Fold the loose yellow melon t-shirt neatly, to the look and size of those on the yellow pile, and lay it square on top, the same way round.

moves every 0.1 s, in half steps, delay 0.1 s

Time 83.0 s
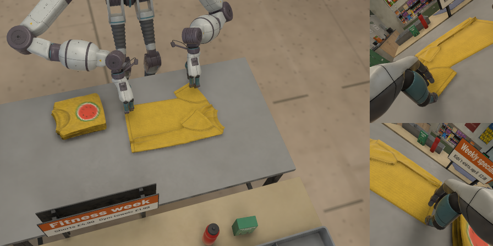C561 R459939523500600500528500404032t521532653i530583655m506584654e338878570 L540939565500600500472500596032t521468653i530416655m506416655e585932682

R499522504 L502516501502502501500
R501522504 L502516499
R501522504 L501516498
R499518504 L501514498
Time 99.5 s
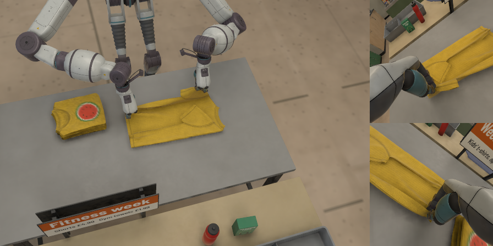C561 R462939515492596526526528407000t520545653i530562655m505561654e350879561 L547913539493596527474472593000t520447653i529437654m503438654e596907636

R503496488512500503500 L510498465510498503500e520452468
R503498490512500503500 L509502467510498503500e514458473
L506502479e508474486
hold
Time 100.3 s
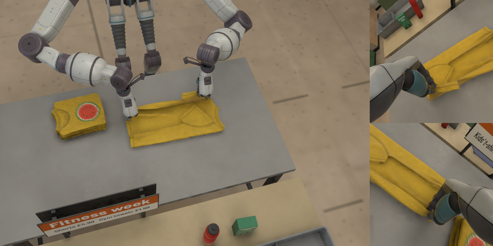C561 R463938513490593534525536410000t520545653i530562655m505561654e353879559 L549913532490593535475464590000t520447653i529437654m503438654e600896629

hold
hold
hold
hold
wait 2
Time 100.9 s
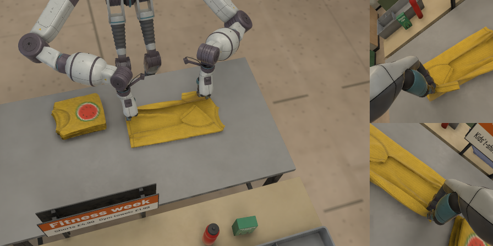C561 R463938513490593534525536410000t520545653i530562655m505561654e353879559 L549913531490593534475464590000t519447653i529437654m503438654e600896629

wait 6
R501500498502500501500 L501504496502500501500e503492497
R501500496504500501500 L503508490504500501500e506484493
R501500496504500501500 L504508487504500501500e507480490
R501500496504500501500 L504510485504500501500e505482489
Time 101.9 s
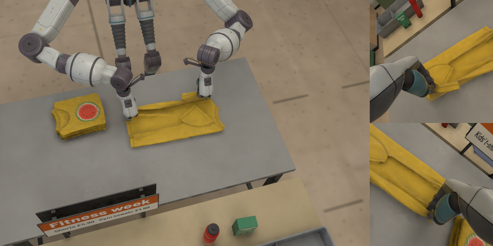C561 R463938513489593536525537411000t520545653i530562655m505561654e354879558 L549914531490593536475463589000t519447653i529437654m503438654e601895628

R501500496506500502500 L504512485506500502500e499490487
R502498494506500502500 L504512485506500502500
R502500494508500502500 L505516483506500502500
R502500494508500502500 L504516480506500502500
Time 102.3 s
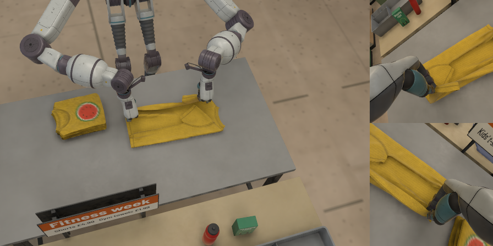C561 R463938512489591539525541412000t520545653i530562655m505561654e355879557 L550916527489591540475459588000t519446653i529437654m503438654e601892625

R502502494508500502500 L504516480506500502500
R502502494506500502500 L506516479506500502500
R502502494508500502500 L506516479508500502500
R502502494508500502500 L504518478508500502500
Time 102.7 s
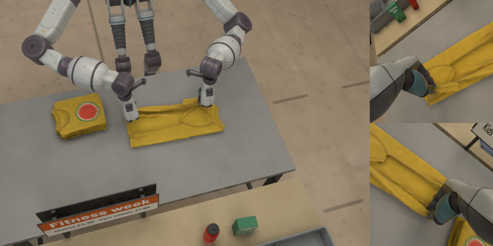C561 R463938511487589544524546414000t520545653i530562655m505561654e358879556 L551919523488589544476454586000t519446653i529437654m503438654e598892621

R502502492508500502500 L505520476508500502500
R500502492508500502500 L507522477508500502500
R502502492508500502500 L505522476506500502500
R502504494508500502500 L507520477506500502500
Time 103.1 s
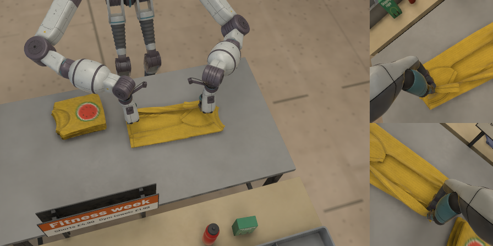C561 R464939510486586549523551417000t520545653i530562655m505561654e361879554 L552924519486585550477448582000t519446653i529437654m503438654e595892616

R502504494508500502500 L507520477506500502500
R500504494508500502500 L506522479506500502500
R502506494506500502500 L506522481506500502500
R502506494506500502500 L504520480506500502500
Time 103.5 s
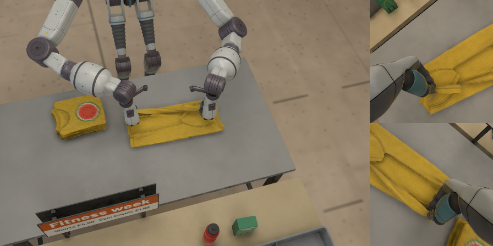C561 R464939509485583554523556421000t520545653i530562655m505561654e364879553 L553928514484583554478444580000t519446653i529437654m503438654e591892612

R504506495506500502500e510494493 L504520480504500501500
R502506494506500502500 L506518481504500501500
R501504496506500502500 L505518483504500501500
R501504496504500501500 L504518485504500501500
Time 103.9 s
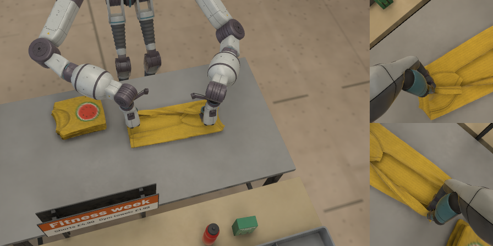C561 R464940508484580558522560423000t520545653i530562655m505561654e366878552 L554932510483580558479440577000t519446653i529437654m503437654e587891608

R501504496504500501500 L504516487504500499500
R501504496504500501500 L504514487504500499500
R501504496504500501500 L504512487504500501500
R501504496504500501500 L503510488
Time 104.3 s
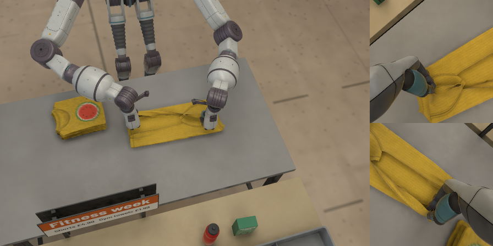C561 R464941507483578560521563425000t520545653i530562655m505561654e368879551 L555936507483578561479437575000t519446653i529437654m503437654e584891604

L502506494
R500500500
hold
hold
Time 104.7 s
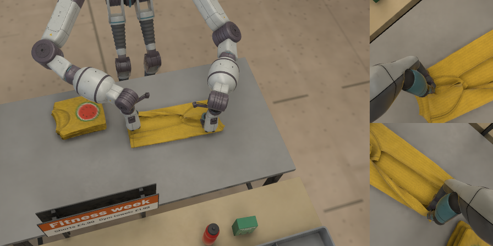C561 R465942507483577562521564426000t520545653i530562655m505561654e369879551 L555937505482577562479436574000t519446653i529437654m503437654e583890603

hold
hold
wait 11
R501500498 L500502494
R501502496498500499500 L501504488
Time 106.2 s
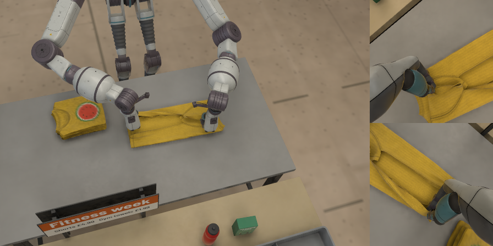C561 R465942507483577562521564426000t520545653i530562655m505561654e369879551 L555937505482577561479436574000t519446653i529437654m503438654e583890603

R502502494496500499500 L503504484
R500504492496500499500 L504506485498500499500
R500504492496500499500 L505506483496500499500
R502504494496500499500 L505506483
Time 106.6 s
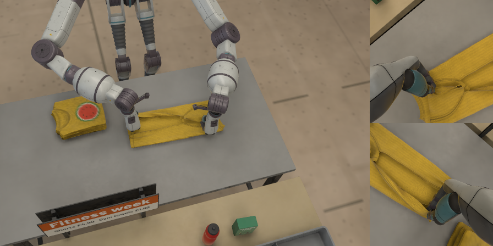C561 R465942505483578560521562425000t520545653i530562655m505561654e369879551 L556938502482577561479437574000t519446653i529437654m503437654e581889601

R502502494496500499500 L503504484497500497500
L501504488
R501502498
L501500498
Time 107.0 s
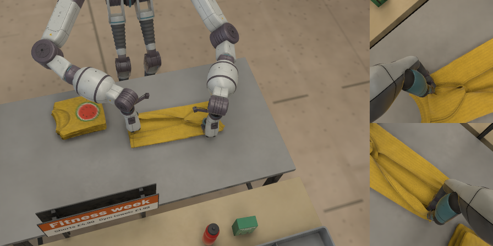C561 R465943504484580558522561423000t520545653i530562655m505561654e369879551 L556939499483579560478438575000t519446653i529437654m503437654e579889599

R500500500
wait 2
Rt505534485i499477489m502491495 Lt506467484i500520490m503511494
R500498500t504520492i499491495m501501498 L500498500t504483492i500508495m503502497
Rt502501498i500509500m500513500 Lt502507499i501491500m502489499
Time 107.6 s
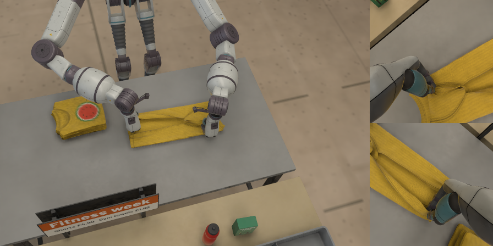C561 R465943504484580558522561423000t520545653i530562655m506561654e369879551 L556939499484579559478438576000t519446653i529436654m503438654e579889599

R500496500t501491500i501517501m499514500 Lt502516500i501486501m501484500
Rt501488501i501521501m500517501 L500498500t502521501i501485501m502483500
R501498498498500499500t501488501i501514499m500511501 L501496498t501515501m501490501
R501498496494500498500t500496501i500504499m500505501 L501498496496500501500t500506500
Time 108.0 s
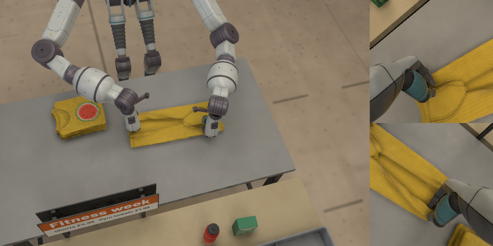C561 R465942504484580558522561423017t521539653i530578655m506576654e369879551 L556939499484579559478438576016t521459653i530423655m505423654e579888599

R501498496492500498500i500498499 L501500496490500499500i500499500
R502500494488500497500 L502502494487500496500m500501500
R504500493487500496500t500501500 L502500492487502496500e516502515
R502500492485500496500 L502500492485500496500
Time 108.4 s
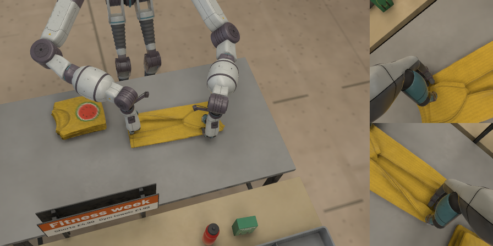C561 R465942503485583553523556420026t521535654i530581654m506581655e367879552 L557939497484582555478443579026t522465653i530419654m506419654e581890601

R503500490483500495500 L505502491483500495500
R503500488483502495500 L501502490480500496500
R503500488483500495500 L501502488480500496500
R504500487483500495500 L504502487481500494500
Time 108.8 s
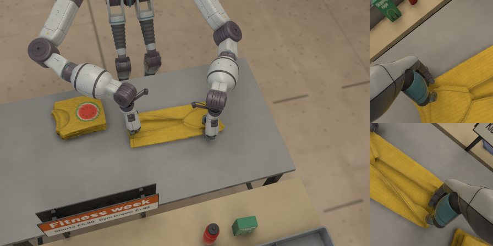C561 R466942500488589543524545414025t521535653i530581654m506581655e364879553 L557939495488589544476454586025t521465653i530419654m506419654e584891605

R504500487483500495500 L504504485483500495500
R504498485483500493500 L504504485485500496500
R504496485485500494500 L503502482485500496500
R505496483485500496500 L503498482485500496500
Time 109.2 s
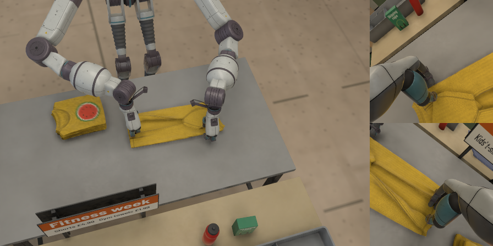C561 R467942497491595531526533409025t521535653i530581654m506581655e362880555 L558940491491594532475467591025t521465653i530419654m506419654e586893608

R504494485485500496500e491494502 L503496482485500496500
R503490488487500496500 L503492484486500498500
R503484488488500497500 L501488488488500497500
R501482490490500497500 L501484490490500497500
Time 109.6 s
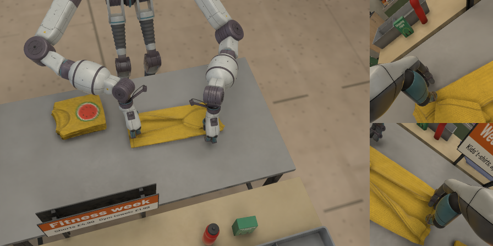C561 R468941493494598521527522406025t521535653i530581654m506581655e360879555 L559939487494597522474477594025t521465653i530419654m506419654e587894610

R498478491492500498500 L500480492490500497500
R498476493492500498500 L500476494492500498500
R497474495492502498500 L499474496494500498500
R497474495494502498500 L499472498494500498500
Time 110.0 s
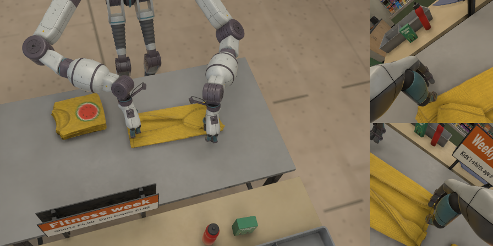C561 R468937491496599515527515405025t521535653i530581654m506581655e358878556 L559935485496599515474484595025t521465653i530419654m506419654e588894611

R499474498494500498500 L498472499494500498500
R499476498 L500474500494500498500
R499478498496500499500 L501476498494500498500e510490503
R499480498496500499500 L499480498
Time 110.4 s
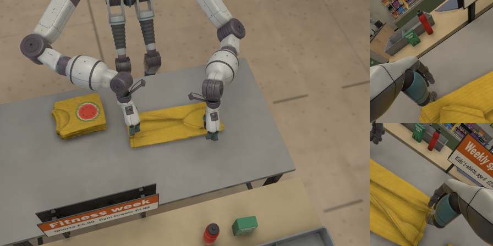C561 R468931490497599511527511404025t521535653i530581654m506581655e356877556 L559929484497599511474489596025t521465653i530419654m506419654e590893611

R498484499496500499500 L498484499498500499500
R498490499 L498490499
L500494500
R500500500
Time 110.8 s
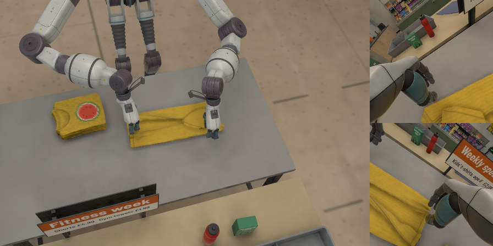C561 R468928489498600508527508404025t521535653i530581654m506581655e355876556 L559925484498600509473491596025t521465653i530419654m506419654e591892612

L500500500
hold
hold
R502500509496500499500t500504500i500498501m500496500
R503500520494500498500t500506500i500494501m500495500
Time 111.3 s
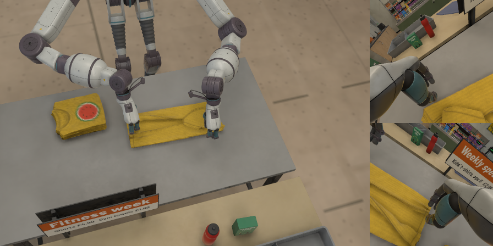C561 R468927490498600508527508404025t521535653i530581654m506581655e355876556 L559925484497600509473491596025t521465653i530419654m506419654e591892612

R502500528492500498500i500494500m500495500
R504498530490500497500t500505500i500494500m500495500e485500510
R505500533490498497500t500501500i500498500m500499500
R505502535490498497500t501507498i500494498m500498499
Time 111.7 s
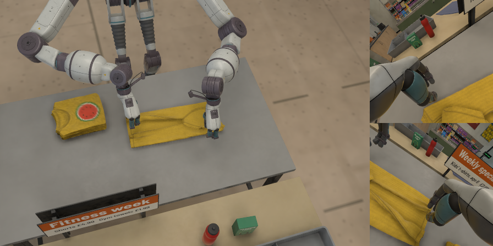C561 R469927495500600501527501404012t521542654i530574655m506574655e353877558 L559925484497600509473491596025t521465653i530419654m506419654e591892612

R504506537490500497500t500501500i500497500m500498500
R504508537488500497500t500504499i500496499m500498500
R504512537487500496500t500509497i499494498m500497499
R505516535487500496500t499500500i500501500m500499500
